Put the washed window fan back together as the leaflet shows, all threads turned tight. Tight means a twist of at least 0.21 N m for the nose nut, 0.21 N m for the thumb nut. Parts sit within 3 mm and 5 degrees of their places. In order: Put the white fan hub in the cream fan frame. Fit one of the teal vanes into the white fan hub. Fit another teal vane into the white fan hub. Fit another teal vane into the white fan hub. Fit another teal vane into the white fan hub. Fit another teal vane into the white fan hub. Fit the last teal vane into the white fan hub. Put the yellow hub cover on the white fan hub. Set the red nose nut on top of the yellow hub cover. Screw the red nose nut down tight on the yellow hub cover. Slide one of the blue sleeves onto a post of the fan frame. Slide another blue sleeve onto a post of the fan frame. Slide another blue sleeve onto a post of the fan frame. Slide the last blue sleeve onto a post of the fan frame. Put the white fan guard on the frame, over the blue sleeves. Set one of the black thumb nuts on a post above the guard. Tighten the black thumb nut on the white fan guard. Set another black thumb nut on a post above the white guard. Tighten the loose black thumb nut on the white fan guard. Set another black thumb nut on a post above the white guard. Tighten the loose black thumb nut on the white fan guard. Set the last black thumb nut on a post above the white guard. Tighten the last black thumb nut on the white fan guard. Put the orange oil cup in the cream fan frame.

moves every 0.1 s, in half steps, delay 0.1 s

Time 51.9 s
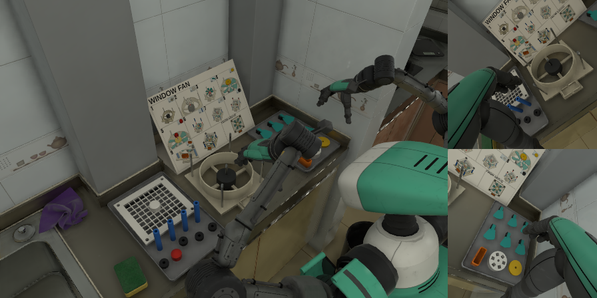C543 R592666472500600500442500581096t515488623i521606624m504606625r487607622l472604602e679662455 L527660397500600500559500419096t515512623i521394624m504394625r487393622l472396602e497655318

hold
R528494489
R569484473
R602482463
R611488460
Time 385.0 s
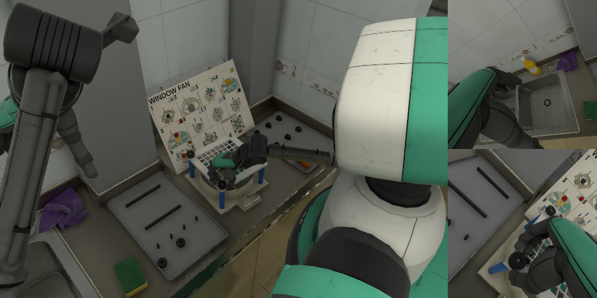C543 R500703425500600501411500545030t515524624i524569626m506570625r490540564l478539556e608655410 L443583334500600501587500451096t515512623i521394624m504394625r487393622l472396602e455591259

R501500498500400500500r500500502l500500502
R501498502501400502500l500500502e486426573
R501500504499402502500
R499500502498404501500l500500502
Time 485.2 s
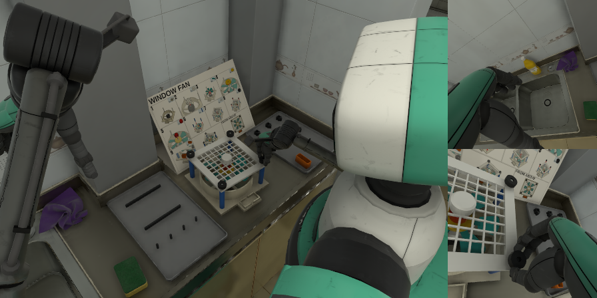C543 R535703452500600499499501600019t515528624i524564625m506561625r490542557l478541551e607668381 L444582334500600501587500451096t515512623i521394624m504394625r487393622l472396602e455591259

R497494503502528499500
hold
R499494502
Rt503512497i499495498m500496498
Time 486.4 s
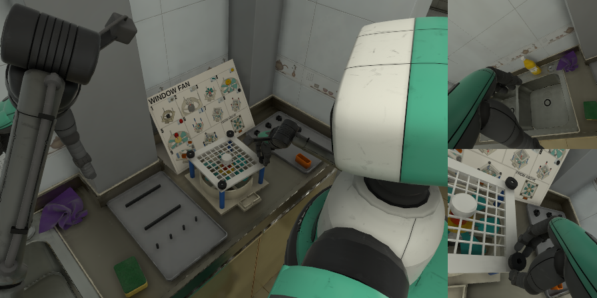C543 R535703452500600500460500592029t514523624i524568625m506566625r490543556l478542551e618661386 L443583334500600501587500451096t515512623i521394624m504394625r487393622l472396602e455591259

R499500498500386500500t500501500m500503500r500499502l500499501
R498500499501386502500r500498506l501498505
R498500499499394502500r500499504l500499504
R500498500499400502500r500497504l501498504e501416587
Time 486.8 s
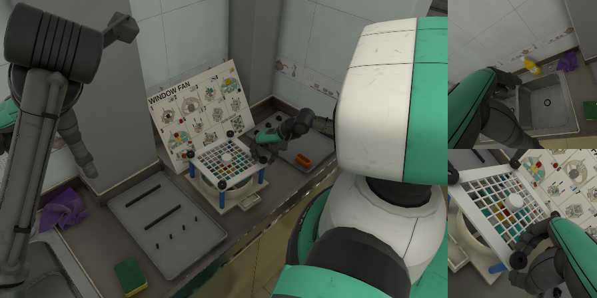C543 R535703452501600500406501535030t515524624i524569625m506569625r490541560l478540554e631639406 L444582334500600501587500451096t515512623i521394624m504394625r487393622l472396602e455591259

R501498502501400502500i500501500m500501500r500498504l501499504
R501500502501396502500l501499504
R500500500500392500500
R498500501498388501500t500501500r500501502l500500502
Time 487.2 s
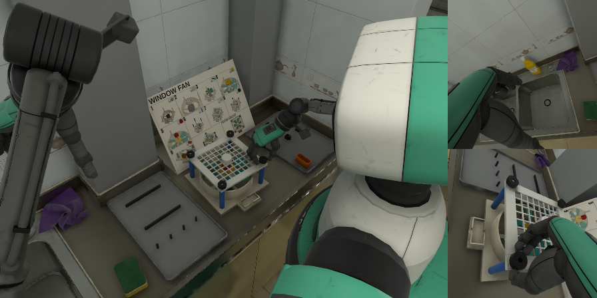C543 R535703452500600501408501461030t515524624i524569625m506569625r490539564l479539559e623632420 L444582334500600501587500451096t515512623i521394624m504394625r487393622l472396602e455591259

R500500500498388501500t500505500i500496500m500496500e416508553
R501498502500388500500
R500498500500416500500t500502500m500496500
R500498500500460500500t500499500i500496500m500496500
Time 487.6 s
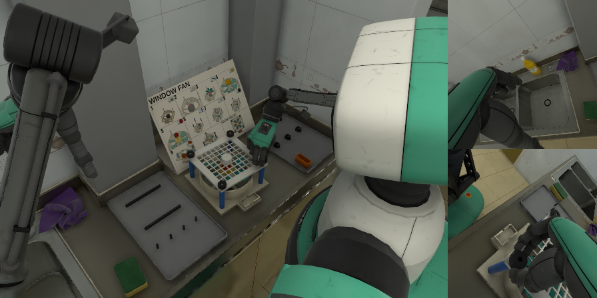C543 R535702453499600501455500411024t515527625i524566625m506566625r490540566l479539560e609633428 L443583334500600501587500451096t515512623i521394624m504394625r487393622l472396602e455591259

R501500498i500501500m500496500
R501500498499502498500m500496500
R502500499499530498500t500502500i499499500m501500500
R502500499500570500500t501508498i499496499m500499499r500500499l500500499
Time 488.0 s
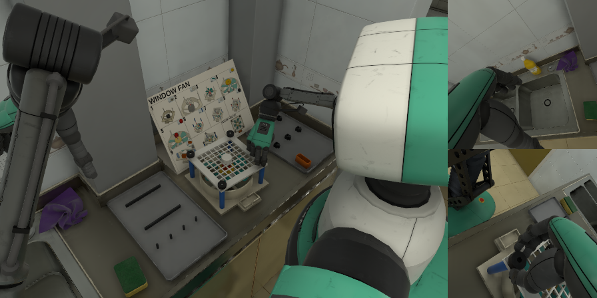C543 R535702452500600500456500410024t515525625i524567625m506563625r490540566l479539560e607634429 L443583334500600501587500451096t515512623i521394624m504394625r487393622l472396602e455591259

R502498499498596501500t501511497i499494499m500497498r500500497l501500497
R502498499498606501500t502511498m500495498
R500496500500608500500t503512497i499495499m500494498r500500497l501501497e577492450
R499496498501606502500t503513497i499494499m500493498r500500497l501501497
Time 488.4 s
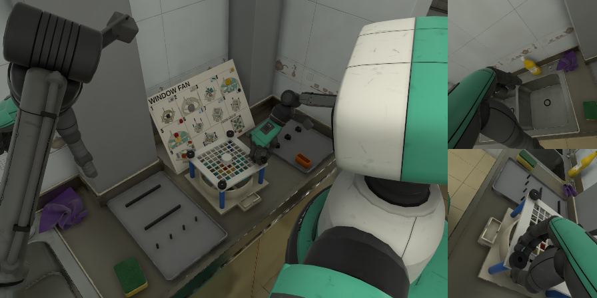C543 R535703453501600500407501463021t514528624i523564625m507563625r490540563l479539557e623630422 L444582334500600501587500451096t515512623i521394624m504394625r487393622l472396602e455591259

R499496498501602502500i499494498m499493497e553536426
R501496498501600502500r500500497l500500498e534564412
R499496498501600502500l500500498e517576409
R499494498501604502500t504513497r500501497l500500498
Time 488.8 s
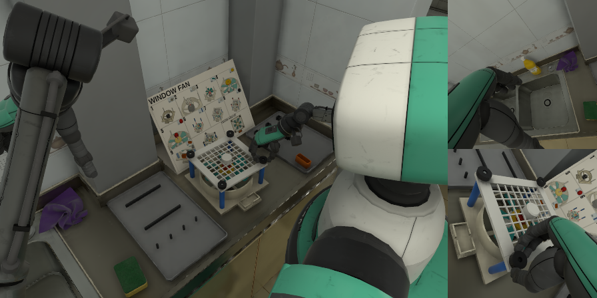C543 R535703453500600500403500525020t513528624i523564625m506563625r490540560l479540554e630637410 L443582334500600501587500451096t515512623i521394624m504394625r487393622l472396602e455591259

R500494500501610502500
R501494502500612500500l500501498
R499494502500614500500
R499496502500614500500i499493498m500495498r499501499
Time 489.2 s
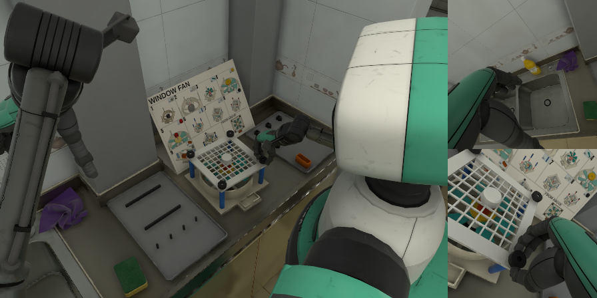C543 R535703452500600499449501586020t515528624i524565625m506562624r490541557l479540552e624655391 L444582334500600501587500451096t515512623i521394624m504394625r487393622l472396602e455591259

R499496502502610499500t501511497i499494499m500496499
R498494501502574499500t501504499i500498500m500499500r500501500
R499496502502532499500t501500500i500501500m500501500r501499501
Rt501499500i500502500m500501500
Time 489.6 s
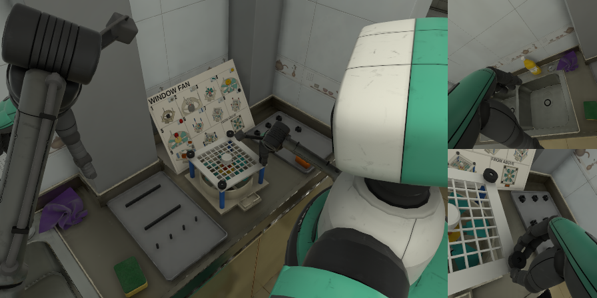C543 R535703452500600500511500599022t514526624i524564625m506562625r490542557l478541551e604669380 L443583334500600501587500451096t515512623i521394624m504394625r487393622l472396602e455591259

R499496502500496500500t501499500i500503500m500502500
R498496501502460499500t501499500i500504500m500503500
R498498501502416499500t502499500i500502500m500503500
R499500498500392500500e609430549
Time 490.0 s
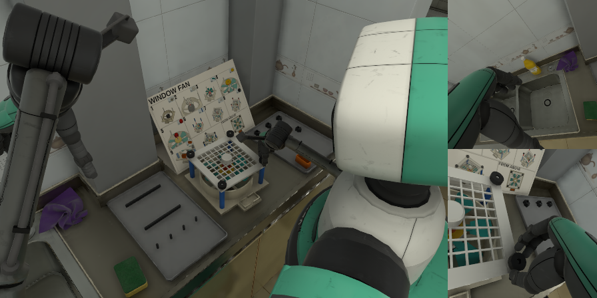C543 R535703452501600500482500598027t515524625i524568625m506565625r491541558l479541551e612665383 L443583334500600501587500451096t515512623i521394624m504394625r487393622l472396602e455591259

R501498498500388500500
R501498498501388502500
R499500498499386502500m500502500r499500503l500500503
R498500499498392501500i500501500m500503500r499499504l500499503e531394603
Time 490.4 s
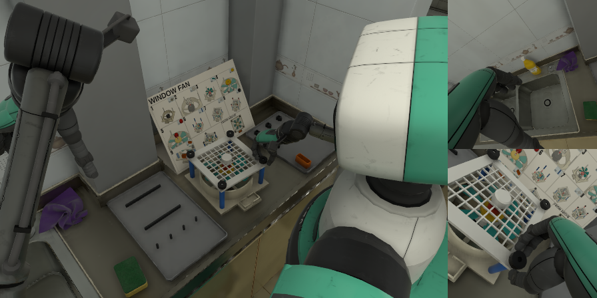C543 R535703452501600500415501553028t516524625i524568625m506567625r491541558l479541552e630645400 L444582334500600501587500451096t515512623i521394624m504394625r487393622l472396602e455591259

R498498501500400500500
R499498502501400502500r500499503l501498503e478450571
R499498502499396502500l501498503
R500500500499392502500t499501500m501500501r500500502
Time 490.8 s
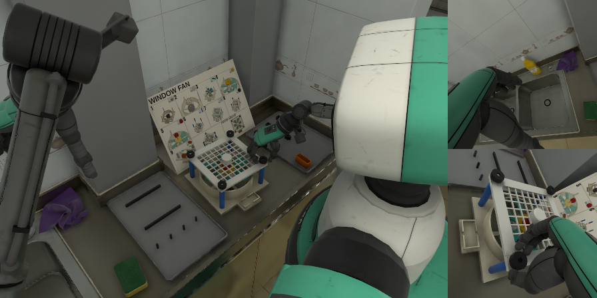C543 R535703452501600500400501492030t516524625i524569625m506569625r490539562l479539556e629634413 L443583334500600501587500451096t515512623i521394624m504394625r487393622l472396602e455591259

R500500500501388502500r500500502l500500502
R500500500500388500500t500506500i500496500m500496500r500501503l500501503
R500498500500388500500t500506500m500494500
R500496500498412501500t500501500i500496500
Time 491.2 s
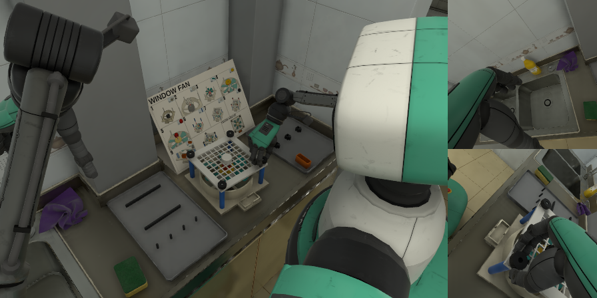C543 R535703453500600501446501416024t516527625i524566625m506566625r490540566l479539559e610633428 L444582334500600501587500451096t515512623i521394624m504394625r487393622l472396602e455591259

R498498499498456501500i500496500m500495500
Ri500501500m500497500
Rt500508498i500498499m500498499r500500499l500500499
R502500499499526498500t501515497i499496499m500497498r500500497l500500497
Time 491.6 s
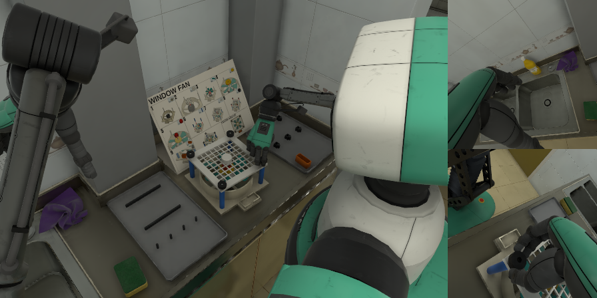C543 R535702452499600500463500407023t515525625i524565625m506563626r490540566l479539560e605635429 L443583334500600501587500451096t515512623i521394624m504394625r487393622l472396602e455591259

R500500500499566498500t501514497l501500497
R502498499500594500500t502511497r500500497e579476472
R501498498500606500500t502512497i499495499m500495498r500500497l501501497
R499498498498608501500t502514496i499494498m500494497
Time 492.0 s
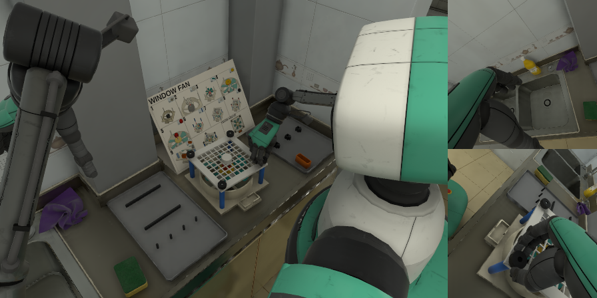C543 R535703453501600500417501444021t514528624i524565625m506564625r490540562l479539556e619631424 L444583334500600501587500451096t515512623i521394624m504394625r487393622l472396602e455591259

R499496498499604502500t503515496m499493497r500500497l500500498
R499496498501602502500r500500497l500500498e556528429
R499496498500600500500t504515496l500500498e537562414
R499496498500600500500r500501497l500501498e517576409
